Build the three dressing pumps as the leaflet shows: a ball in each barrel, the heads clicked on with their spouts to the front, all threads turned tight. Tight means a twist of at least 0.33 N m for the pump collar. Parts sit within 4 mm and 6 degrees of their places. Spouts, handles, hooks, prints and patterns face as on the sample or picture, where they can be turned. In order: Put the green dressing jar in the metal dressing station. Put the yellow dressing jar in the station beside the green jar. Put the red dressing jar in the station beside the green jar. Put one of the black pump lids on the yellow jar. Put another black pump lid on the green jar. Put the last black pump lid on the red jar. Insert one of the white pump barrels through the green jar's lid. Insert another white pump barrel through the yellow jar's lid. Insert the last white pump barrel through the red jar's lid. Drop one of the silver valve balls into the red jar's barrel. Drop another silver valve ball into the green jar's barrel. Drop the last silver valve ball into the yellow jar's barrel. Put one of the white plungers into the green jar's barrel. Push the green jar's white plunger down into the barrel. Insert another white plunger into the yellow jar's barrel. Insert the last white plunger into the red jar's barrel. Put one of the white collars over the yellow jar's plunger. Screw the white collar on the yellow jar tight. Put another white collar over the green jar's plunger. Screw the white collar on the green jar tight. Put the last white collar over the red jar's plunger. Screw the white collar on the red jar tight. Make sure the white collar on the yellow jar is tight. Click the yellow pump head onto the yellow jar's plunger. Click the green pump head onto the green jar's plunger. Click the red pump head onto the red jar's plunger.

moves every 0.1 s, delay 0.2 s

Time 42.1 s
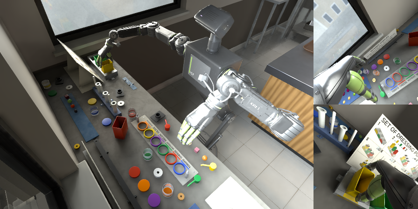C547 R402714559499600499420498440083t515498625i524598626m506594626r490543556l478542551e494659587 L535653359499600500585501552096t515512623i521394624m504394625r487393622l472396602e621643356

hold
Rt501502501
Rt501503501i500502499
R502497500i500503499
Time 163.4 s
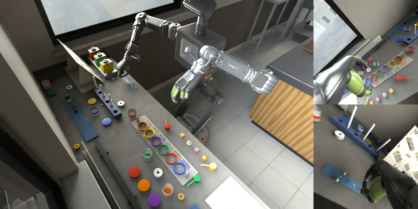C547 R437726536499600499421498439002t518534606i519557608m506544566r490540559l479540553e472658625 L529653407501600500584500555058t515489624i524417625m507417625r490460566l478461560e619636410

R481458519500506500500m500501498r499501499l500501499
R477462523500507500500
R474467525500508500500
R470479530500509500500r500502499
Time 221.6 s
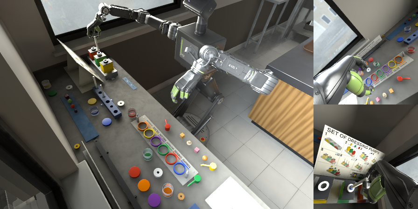C547 R383675581498600492404496471002t518534607i518555609m507546561r490543555l478542550e472652624 L529653407501600500584500555058t515489624i524417625m507417625r490460566l478461560e619636410

hold
hold
Rt501510495i503489492m500499501r500500501l500500501
hold
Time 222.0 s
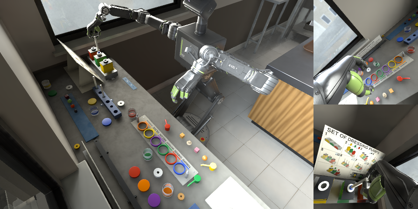C547 R383675581498600492404496471002t518534607i518555609m507546561r490543555l478542550e472652624 L529653407501600500584500555058t515489624i524417625m507417625r490460566l478461560e619636410

hold
R502500500501500501500
R503502499
R503503499
hold
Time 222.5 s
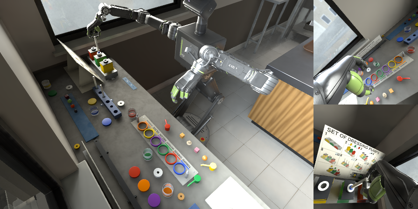C547 R384675582498600493404496471001t518534607i519556608m507545562r490543556l478542551e472652624 L529653407501600500584500555058t515489624i524417625m507417625r490460566l478461560e619636410

R501501500
R501502500
R502504500
R502504500
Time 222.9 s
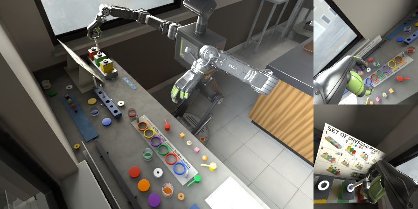C547 R384677581498600493404496471001t518534607i519556608m507545562r490543556l478542551e472652625 L529653407501600500584500555058t515489624i524417625m507417625r490460566l478461560e619636410

R502505500t501512494i503486491
Rt501514493i503484490
Rt502517491i504482488
R500504501t502519489i504481486
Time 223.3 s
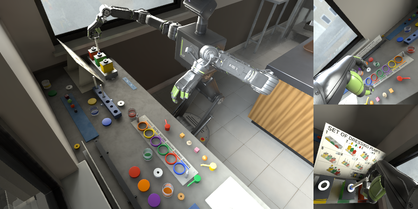C547 R384677581497600493405495471001t518534606i519556608m507545562r490543556l478542551e473653625 L529653407500600500584500555058t515489624i524417625m507417625r490460566l478461560e619636410

Rt503521487i505479483
hold
Ri505479484
hold
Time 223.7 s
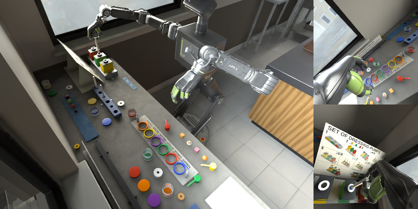C547 R384678581497600493405495471001t518534606i519556608m507545562r490543556l478542551e472653625 L529653407501600500584500555058t515489624i524417625m507417625r490460566l478461560e619636410

hold
R501508501t502522487i505478483
R501513501t502522486
R502518501
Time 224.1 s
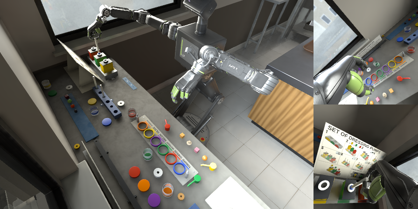C547 R384678581497600493405495471001t518534606i519556608m507545562r490543556l478542551e472653625 L529653407501600500584500555058t515489624i524417625m507417625r490460566l478461560e619636410

R501522502
R500524503
R499524503
R499519501t503519488i504483488
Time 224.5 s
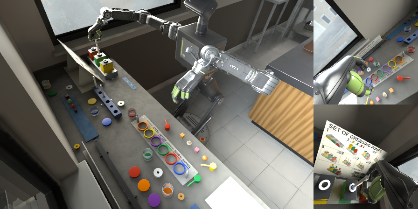C547 R384682581497600493405495471000t518535606i519555607m507545562r490543556l478542551e473654626 L530653407500600500584500555058t515489624i524417625m507417625r490460566l478461560e619636410

R501513500
R503510500t499502503i499501503m500499512r500497510l501497509
R503510500t500503502
R502512500t500502500i500499500
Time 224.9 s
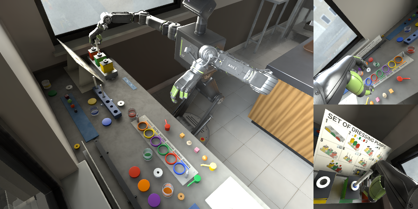C547 R383691581498600493404496471000t518540605i520550606m507544563r490543556l478542551e474655627 L529653407501600500584499555058t515489624i524417625m507417625r490460566l478461560e619636410

R501512500t502511493i502489493m500501500r500500501l501500500
R500511500t502514491i503486491m500500497r500500497l501500497
R501509500t502511493i502490493
R502508500m500500497r500500497l501500497
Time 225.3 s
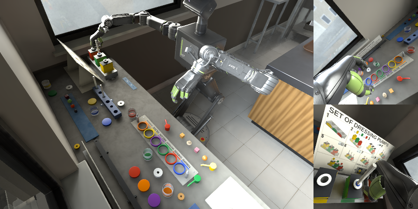C547 R384696581498600493404496471000t517541606i520550607m507544573r490540565l479539559e475656628 L529653407501600500584500555058t515489624i524417625m507417625r490460566l478461560e619636410

R502507501m500500497r500500497
R501503500m500500497l501501498
Rm500500497r500500497l500500498
Rm500500497l500500498
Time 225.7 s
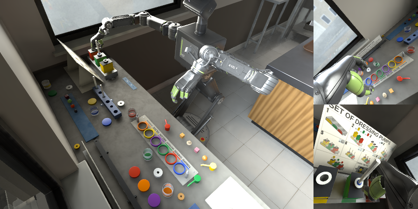C547 R384700582498600493404496471000t517541606i520550607m507544569r490540561l479539555e475657628 L529653407501600500584500555058t515489624i524417625m507417625r490460566l478461560e619636410

R501499500m500500497r500501497l500500498
Rm500500497l500501498
Rm500501498
Rt502509494i502492494l500501500
R502498500t501500498i500502498m500500504r500500503l500500502
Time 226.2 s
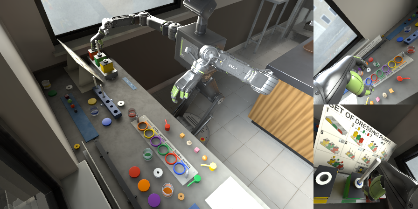C547 R384700581498600493404496471000t517541606i520550607m507544564r490541557l479540552e475657628 L529653407501600500584500555058t515489624i524417625m507417625r490460566l478461560e619636410

Rt500490501i498513500m499501506r500499504l500499505
R501497500t500487501i498516501m499499506r500499508
Rt500488502m500500504
Rt500493501l500500502
Rt500497500m500500504
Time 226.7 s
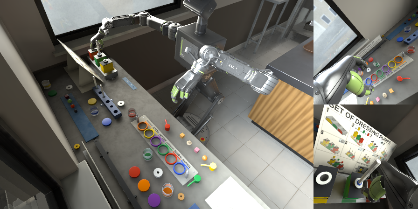C547 R384700581498600493404496471005t517533606i518561607m506544569r490540562l478539556e475657628 L529653407501600500584500555058t515489624i524417625m507417625r490460566l478461560e619636410

Rt500499499l500500502
hold
hold
Rl501500501
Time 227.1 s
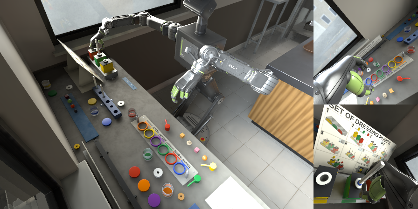C547 R384700581498600493404496471014t517526607i517567608m506544573r490540566l478539558e475657628 L529653407501600500584500555058t515489624i524417625m507417625r490460566l478461560e619636410

hold
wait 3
R500492503
R500483506
R501472503501500500500
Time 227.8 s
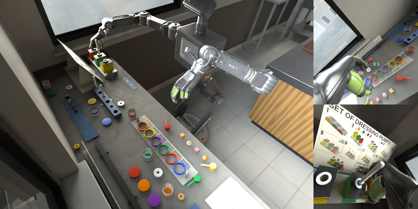C547 R384700582498600493404496471014t517527606i517567608m506544574r490540566l479539559e475657628 L529653407501600500584500555058t515489624i524417625m507417625r490460566l478461560e619636410

R503462499503500500500e496490494
R505458496504500499500e494488492
R505457494503500499500e492489490
R505460492503500499500e491489488
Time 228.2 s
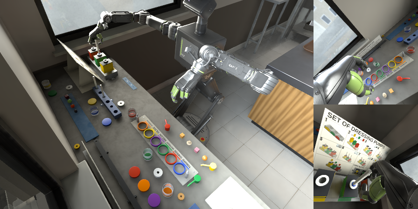C547 R384687583498600496404497471014t517527606i517567608m506544574r490540566l479539559e474655627 L529653407501600500584500555058t515489624i524417625m507417625r490460566l478461560e619636410

R505463491
R505471491501500500500
R505480492501500500500
R503489495
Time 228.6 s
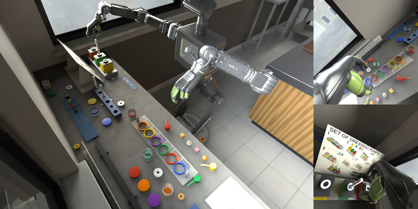C547 R386670579499600499404499471014t517527606i517567608m506544574r490540566l479539559e471650623 L529653407501600500584500555058t515489624i524417625m507417625r490460566l478461560e619636410

hold
hold
hold
hold
hold
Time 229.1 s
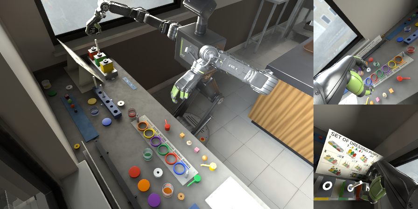C547 R386667577499600500404499471014t517527606i517567608m506544574r490540566l479539559e469648621 L529653407501600500584500555058t515489624i524417625m507417625r490460566l478461560e619636410

Rt513507503i500505503m500499504r500500501
Rt535524500i498529510m499509530r499500517l500499506
Rt546542489i503558502m497551551r496527548l496506529
Rt535554475i507561490m498596531r492579546l488540544
Rt507555467i508541483m499594498r493598515l478576522
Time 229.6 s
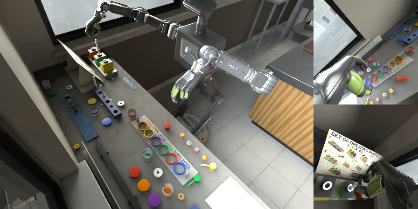C547 R386667577499600500404499471011t542540609i516586617m505546594r490539577l480539564e469648621 L529653407501600500584500555058t515489624i524417625m507417625r490460566l478461560e619636410

Rt490539474i507516489r496575483l484574496
Rt494517485i504507493m501519487r501523488l494534490
Rt499499501i499494506m500501500r501503497l499508494
Rt497485511i492463524m499461519r501479512l501493505
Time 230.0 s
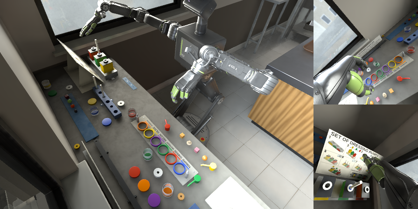C547 R386667577499600500404499471026t562601574i525638602m504647608r482638604l459615593e469648621 L529653407501600500584500555058t515489624i524417625m507417625r490460566l478461560e619636410

Rt486471516i490431527m500413506r503430509l508462511
Rt474461509i495422514m502406469r506408474l516430491
Rt468459497i499449502m503440449r506432449l516435465
Rt476472493i501477497l518469458
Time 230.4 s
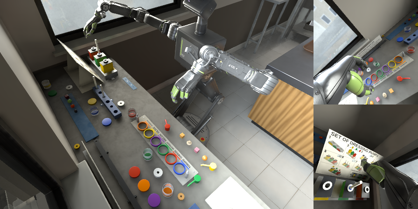C547 R386667577499600500404499471000t552582588i516589628m503581623r485587619l462589604e469648621 L529653407501600500584500555058t515489624i524417625m507417625r490460566l478461560e619636410

Rt487485495i500494499r501497481l506495475
Rt494495498r500500495
Rt498498499m500500499r500500498l500500497
Rt498497498i501495499
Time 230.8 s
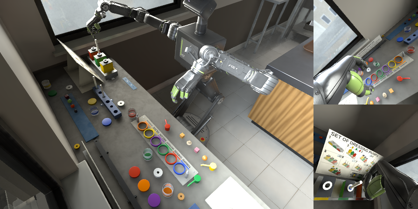C547 R386667577499600500404499471000t524547582i516553626m506544575r490540568l477539562e469648621 L529653407501600500584500555058t515489624i524417625m507417625r490460566l478461560e619636410

hold
hold
R503504502
R505509504
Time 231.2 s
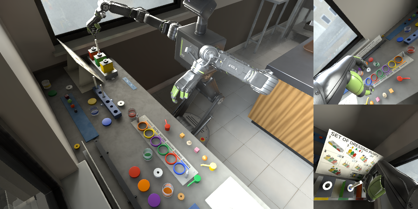C547 R386667577499600500404499471000t522544580i518547624m506544575r490540566l477539560e469648621 L529653407501600500584500555058t515489624i524417625m507417625r490460566l478461560e619636410

R503510505
R501507504
R500504505
R500503505
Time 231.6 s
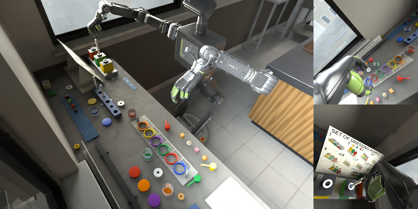C547 R387671579499600500404499471000t522544580i518546624m506544575r490540566l477539560e471650623 L529653407501600500584500555058t515489624i524417625m507417625r490460566l478461560e619636410

R500506505
R500508504
R500511503i499503501
R499514503i499503501
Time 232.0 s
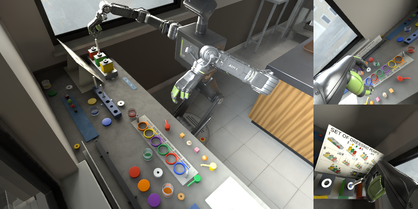C547 R387671580499600499404498470000t522544580i518544623m506544575r490540566l477539560e471650624 L529653407500600500584500555058t515489624i524417625m507417625r490460566l478461560e619636410

R499514503501500498500
Ri499506502
hold
Ri498508503
